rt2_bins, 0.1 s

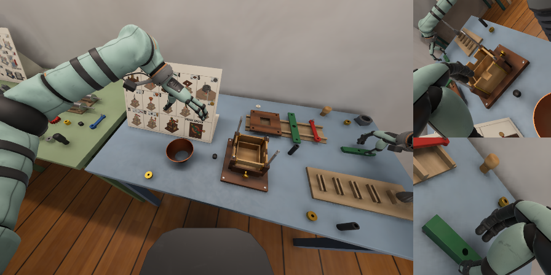R 470 -643 41, 0 -1 -100, 99 -17 0, 38, tips 13 15 104, 18 65 105, 4 65 105. L 492 70 202, 0 0 -100, 33 95 0, 81, tips 13 27 93, 17 -105 94, 3 -106 95. Base. Head 0 43. Camera 166 -2 514, 60 0 -80, 0 -100 0

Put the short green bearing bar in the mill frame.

0 128 128 126 128 127 127 135 128 128 128 128 128 128 128 128 128 128 128 128 128 128 128 0 128 128 128 128 128 128 128 128 128 128 128 128 128 128
